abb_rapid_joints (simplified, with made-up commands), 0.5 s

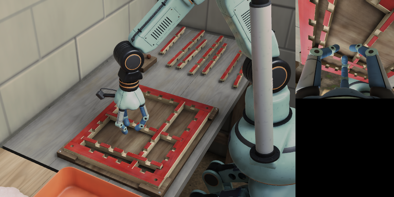R joints -47 15 110 -8 46 147, 290 330 81, -1 4 -100, -10 -99 -4, 30, tips 0 -24 147, 20 11 146, -20 11 146. Torso joints 166. Base. Camera -245 1161 889, 40 -71 -58, -87 -49 0
MoveAbsJ [-46.7,15.3,110.1,-8.4,46.0,147.4], v10, fine, tool0;
g_MoveTo 30.2;
Set_thumb [0.0,-23.9,146.6];
Set_index [19.5,11.1,146.1];
Set_middle [-19.9,11.3,146.3];
Set_torso [165.6];
Set_base [0.0,0.0,0.0];

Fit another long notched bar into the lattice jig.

MoveAbsJ [-33.0,4.3,124.7,-6.8,41.0,148.8], v300, fine, tool0;
g_MoveTo 32.9;
Set_thumb [0.0,-24.0,146.6];
Set_index [20.6,11.8,146.4];
Set_middle [-20.6,11.9,146.6];
Set_base [-0.1,0.0,0.0];
